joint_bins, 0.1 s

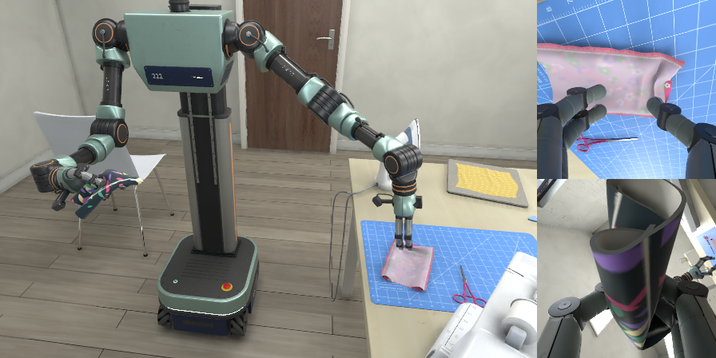R joints 22 -1 74 97 -67 125, 625 -12 1031, 37 91 18, -44 34 -83, 0, tips 0 -5 142, 12 8 143, -12 7 143. L joints 25 51 44 38 -74 -51, 445 731 817, 7 20 -98, -95 31 0, 42, tips 0 30 145, 12 -29 147, -12 -29 147. Torso joints 722. Camera 1298 466 1448, -87 -12 -48, -14 99 0

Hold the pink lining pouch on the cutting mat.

128 128 128 128 128 128 0 128 128 128 128 128 128 128 128 128 126 131 133 130 124 130 85 128 128 128 128 128 128 128 128 128 122
